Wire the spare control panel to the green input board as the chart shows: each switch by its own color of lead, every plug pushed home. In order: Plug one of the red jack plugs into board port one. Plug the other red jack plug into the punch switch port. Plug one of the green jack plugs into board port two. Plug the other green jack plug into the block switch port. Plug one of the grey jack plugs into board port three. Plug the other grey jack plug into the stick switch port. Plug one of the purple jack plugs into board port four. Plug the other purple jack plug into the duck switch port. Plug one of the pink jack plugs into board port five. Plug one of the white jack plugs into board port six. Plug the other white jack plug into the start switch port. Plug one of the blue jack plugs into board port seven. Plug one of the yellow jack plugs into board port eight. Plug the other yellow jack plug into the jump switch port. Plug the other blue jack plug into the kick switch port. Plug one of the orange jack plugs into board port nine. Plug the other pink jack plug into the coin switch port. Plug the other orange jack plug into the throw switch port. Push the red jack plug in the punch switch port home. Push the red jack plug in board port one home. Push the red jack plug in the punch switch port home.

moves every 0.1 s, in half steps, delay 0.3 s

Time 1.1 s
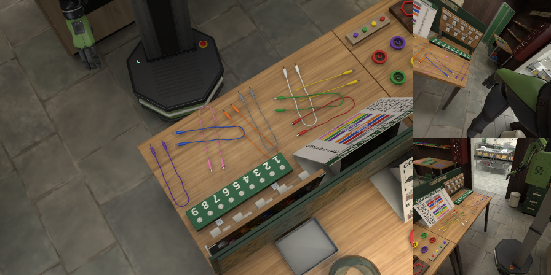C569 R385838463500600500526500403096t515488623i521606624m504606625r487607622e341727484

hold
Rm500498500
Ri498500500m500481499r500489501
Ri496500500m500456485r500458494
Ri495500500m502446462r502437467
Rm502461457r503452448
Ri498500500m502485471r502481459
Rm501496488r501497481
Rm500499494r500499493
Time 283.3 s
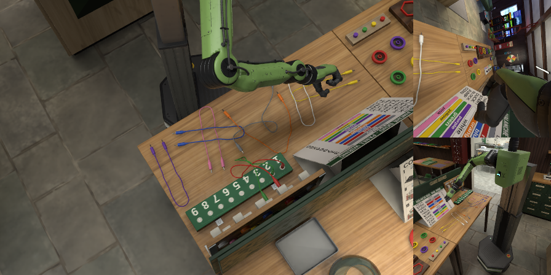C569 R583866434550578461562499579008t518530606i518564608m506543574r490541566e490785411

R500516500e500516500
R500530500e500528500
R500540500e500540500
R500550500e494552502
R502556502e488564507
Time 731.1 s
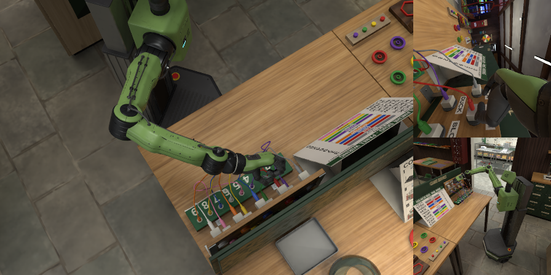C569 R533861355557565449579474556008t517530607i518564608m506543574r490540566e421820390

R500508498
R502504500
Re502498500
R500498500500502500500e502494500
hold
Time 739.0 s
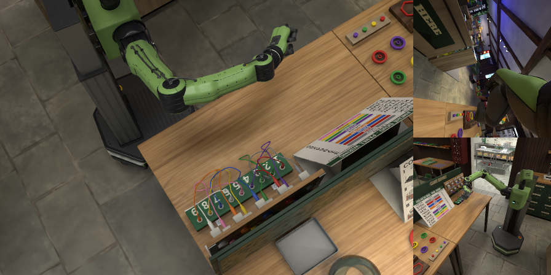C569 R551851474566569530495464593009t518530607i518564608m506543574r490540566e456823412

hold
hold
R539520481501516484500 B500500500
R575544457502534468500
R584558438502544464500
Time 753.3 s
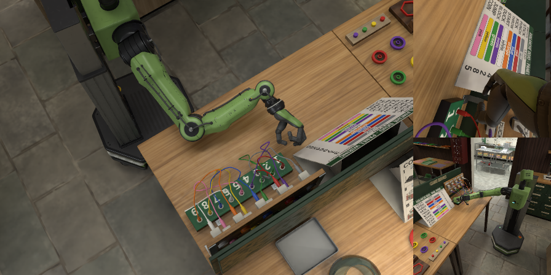C569 R549900396490548413599501489009t518530606i518564607m507543574r490540566e464893414

R525476522506490526500
R534458526508484530500
R531444520506482528500
R528438524506478528500
R528440532508474530500
R531444542506468530500
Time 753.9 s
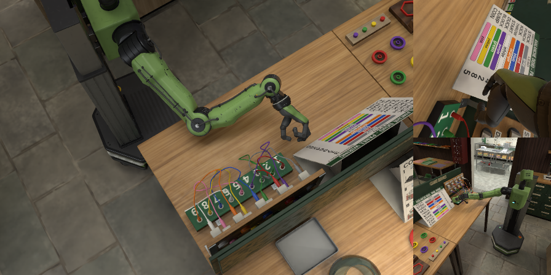C569 R553895399488550414599516496009t518530606i518564607m507543574r490540566e472895422

R533446550504462528500
R533440552502456526500
R531430550502454524500
R529422544499452522500
R525416539495448518500
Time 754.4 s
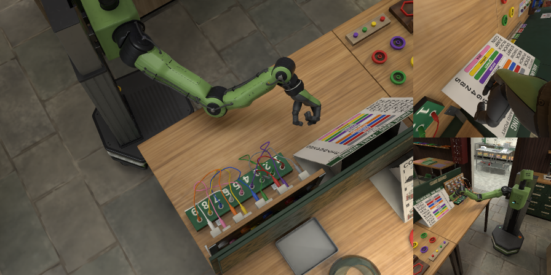C569 R562880408498554416589540523009t518530606i518564607m507543574r490540566e487886438

R518412531493448516500
R512416523495450514500
R507446514497468508500
R502480506
hold
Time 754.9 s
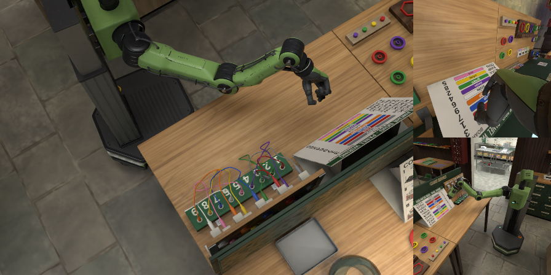C569 R570859419525554420560556557009t518530606i518564607m507543574r490540566e497867450

hold
hold
hold
B500500496
B500500484
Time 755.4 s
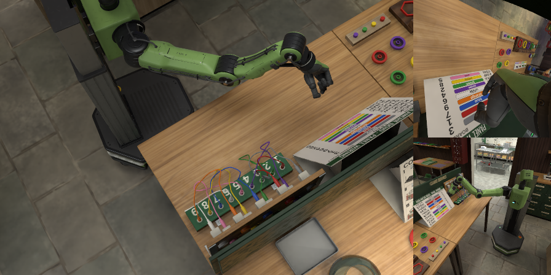C569 R572852421534555424549559564009t518530606i518564607m507543574r490540566e497860452

B500500466
R498500494 B500500450
B500500439
R498498496 B500500433
B500500432
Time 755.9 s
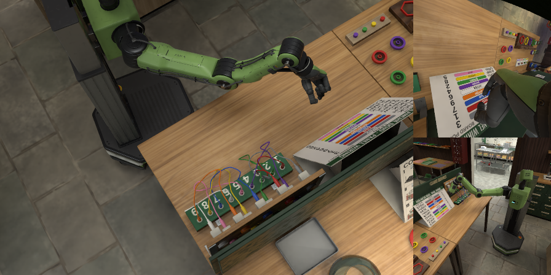C569 R567852413531554422552559561009t518530606i518564607m506543574r490540566e495860447

B500500436
B500500445
B500500459
R502500504 B500500475
hold
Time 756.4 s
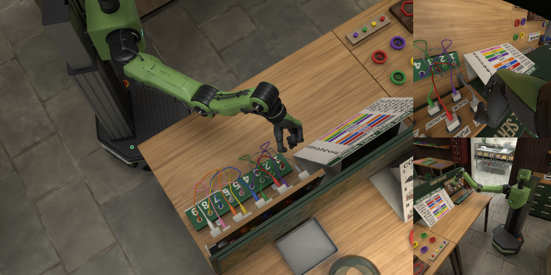C569 R539852371511554417566559547009t518530606i518564607m507543574r490540566e477860422

R504500506
hold
hold
hold
hold
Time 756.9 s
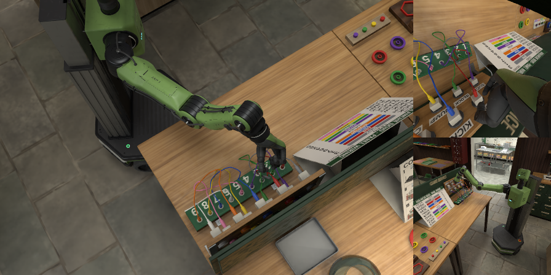C569 R527852359504555416569559542009t518530606i518564607m506543574r490540566e470860415

hold
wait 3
R518520495498498502500
R531540488
R533546484498498502500
R525536482
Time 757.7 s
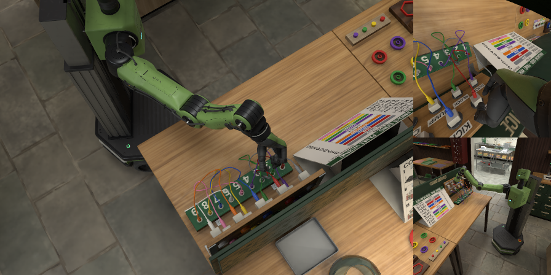C569 R528852359505554416569559542009t518530606i518564607m507543574r490540566e470860415

R511520491
R504506498
hold
hold
hold
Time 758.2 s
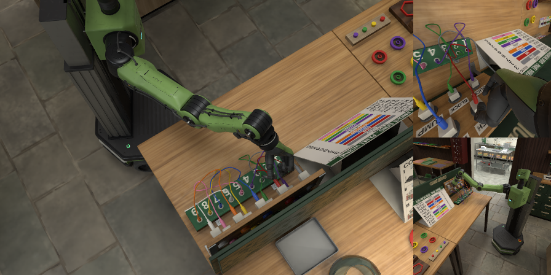C569 R534861355505554416568560542009t518530606i518564607m507543574r490540566e470862415

hold
hold
R498498500
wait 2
R500500500
hold
R500502498
R500512494498500502500
R501524490496498504500
R499526486496498506500
R495520486496500504500
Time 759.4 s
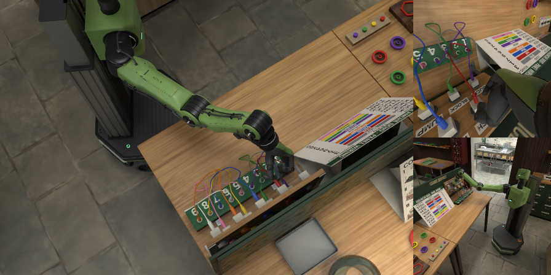C569 R534862355505553416568560542009t518530606i518564607m507543574r490540566e470862415

R493512490
R496508494498500502500
hold
hold
hold
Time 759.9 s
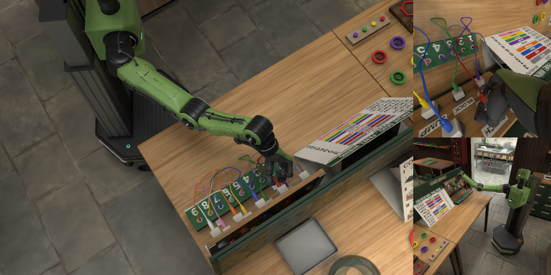C569 R533867352503551414565564540009t518530606i518564607m507543574r490540566e469865414

Rt500505500i500496501
hold
Ri501495500
Rt500502500i501494500
Rt500497500i501495500
Rt500500498i500497498
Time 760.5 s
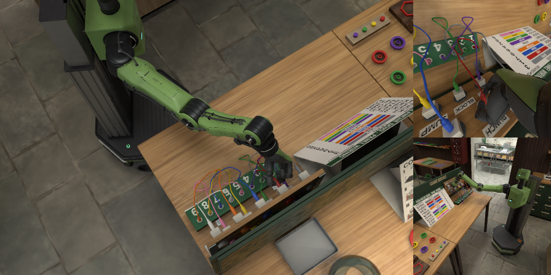C569 R533867352503551414565564540003t518534607i518560608m507543574r490540566e469865414

Rt501509494i502491493m500500498r500501498
Rt502517490i503485489m500500497r500500497
Rt502518490i503483488m500500497r500500497
Rt502519490i503481488m500500497r500500497
Rm500500497r500500497
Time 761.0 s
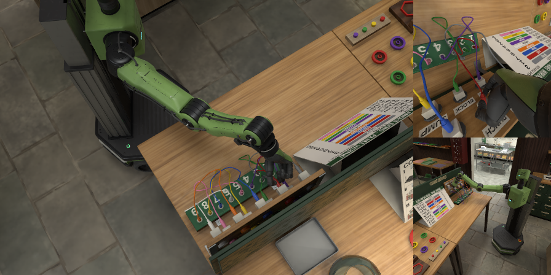C569 R533868351503551414565564540000t518535605i519557607m507543572r490541564e469865414

Ri503481487m500500497r500500497
Rm500500497r500500497
R498500500
R496500502m500500497r500501497
R496500504500500502500
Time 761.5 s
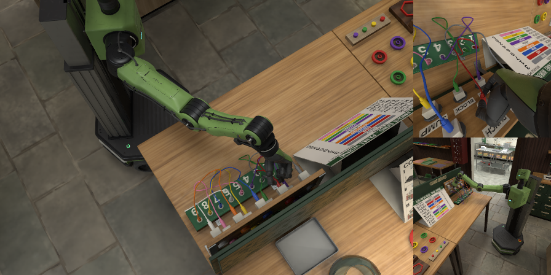C569 R533867352503551414565564541000t518535606i519557608m507543567r490540559e469865414

R496500506
R497498508i504481486m500501498r500501499
R497498508
R497498510
R497498510498500500500
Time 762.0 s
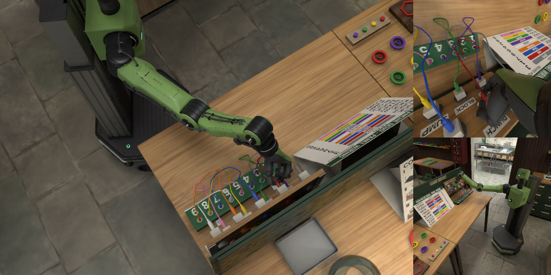C569 R533868352503551414564565540000t517536606i519556608m507543564r490541556e469865414

R497496510
R497496508
hold
hold
hold
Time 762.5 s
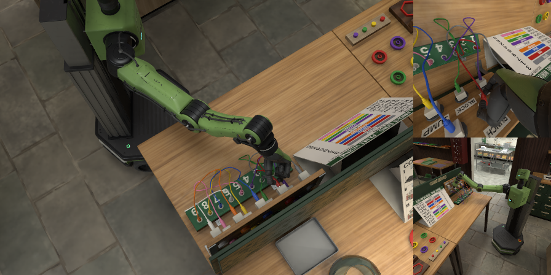C569 R532868352502550414564565540000t516536606i518556609m507544563r490542556e469866414

R502496502
R504496500
R506496498502500498500t504517490i504483487m500501500r500501500
R506496496502500498500t503513492i503485489
R504496494t503515491i504484488
R503498490t503517490i504482487
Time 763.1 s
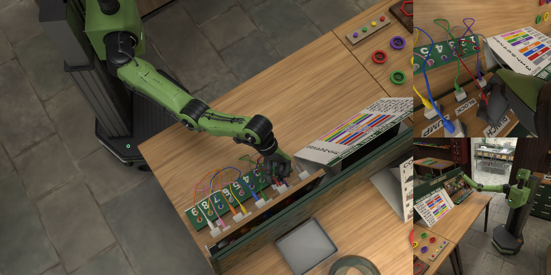C569 R532868352502551414564565540000t517536606i518556609m507544563r490542556e469865414

R503500490t503518490i504482487
R505498492500500496500t502518490i504482487
R505496488
R503496488
R503496486
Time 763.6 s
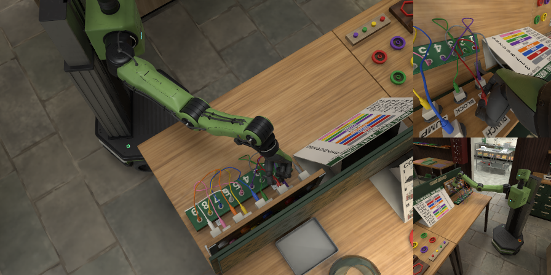C569 R533868352503552414564565541000t519536605i519556608m507545563r490543556e469864414

R503498488500502496500
R503498488
R505498490
R505498490500500498500
hold
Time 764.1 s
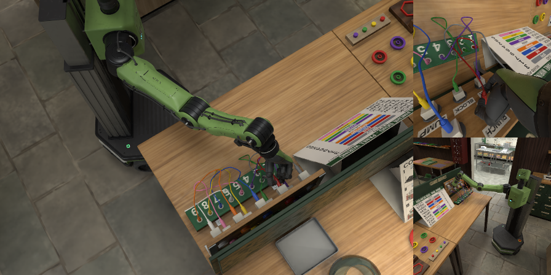C569 R533868351503552415565563541000t521537604i519556608m507545563r490543556e469863414

hold
hold
R500498494498500498500
R498500496496500500500
R496500500
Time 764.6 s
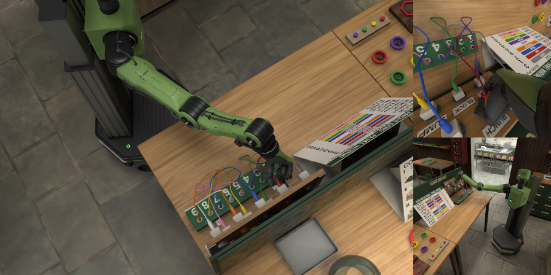C569 R534868351504553415565563542000t521537604i519556608m507545563r490543556e469863414

R494500502498502502500
hold
hold
hold
hold
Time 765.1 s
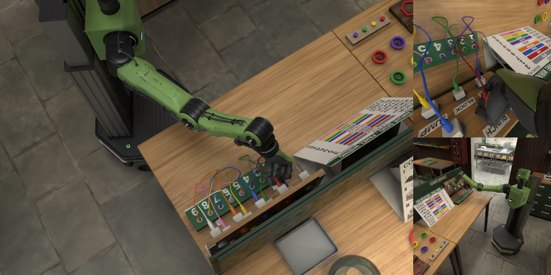C569 R533868351503551414564565541000t520538604i519556608m507545563r490543556e469864414

R498500500
R498500498
R498500496t501514493i503484489
R500500496t501510495i503487492m500500499r500500499
R500500496t501509496i502488493
R502498494500500498500t501511495i503486491
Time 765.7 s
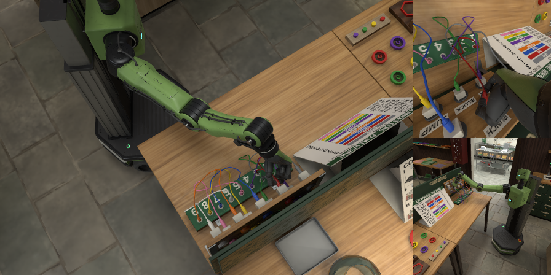C569 R533868351503551414565565541000t519538603i519556608m507545563r490543556e469865414

Rt501513494i503485490
R502500494t501515492i503483488m500500501r500500501
R501502492t501516492i503482488
hold
hold
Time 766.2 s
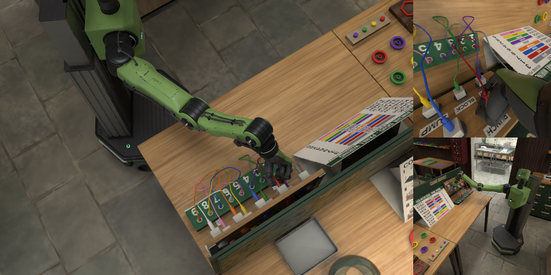C569 R533868351503551414565565541000t519538603i519556607m507545562r490543555e469864414

R502502494
R501504492
hold
R499502490
R502498494t500515492i503484489
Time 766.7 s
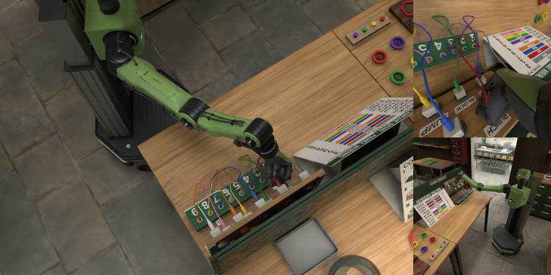C569 R533868350503551414565564541000t520539603i519556607m507545563r490543556e469864414

R502494502502500498500t500516491i503484490
R504496504t501516490i504484489
R506498502500500498500t501517490i504483488
Rt501518489i504482487
R502498500
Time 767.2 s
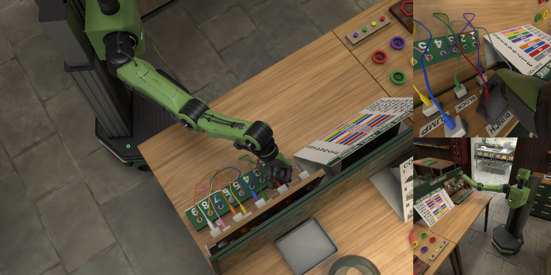C569 R533868348503552414565564541000t519541604i519551607m507545563r490543556e468863413

R502498500t501518488i504482486
Rt501519487
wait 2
R502498502t501516489i504484487m500500501
R502498504t499506496i501495494m500499505r500498504
Rt498494501i499508499m500498510r500497507
R502496506t498489501i498513500m500499506r500499506
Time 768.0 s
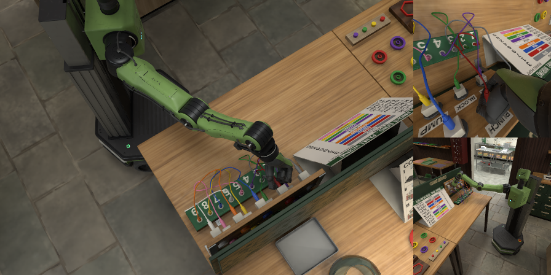C569 R533868348504551414565564541000t519541605i519551608m507545563r490543556e469863413

R499494520500500502500i498512501r500499506
R494494532498500504500i499510501m499500503
R486498535498502506500i500504500
R482498531498502506500i500500501m500500503
R485500517i500498500
